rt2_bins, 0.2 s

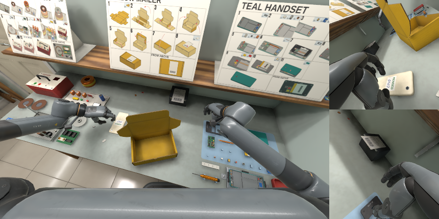R 464 -240 911, 0 -2 -100, 99 16 -1, 57, tips 17 10 123, 27 84 125, 6 84 125, -16 83 121. L 479 318 857, 5 -27 -96, -27 92 -28, 19, tips 17 -22 107, 26 -71 108, 6 -44 74, -13 -40 66. Base. Head 0 54. Camera 123 1 1470, 58 0 -81, 0 -100 0

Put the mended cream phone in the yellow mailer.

0 128 128 128 128 128 128 104 128 128 128 128 128 128 128 128 128 128 128 128 133 128 130 126 128 100 200 128 128 128 128 128 128 128 128 128 128 128 128 128 128 128 128 128
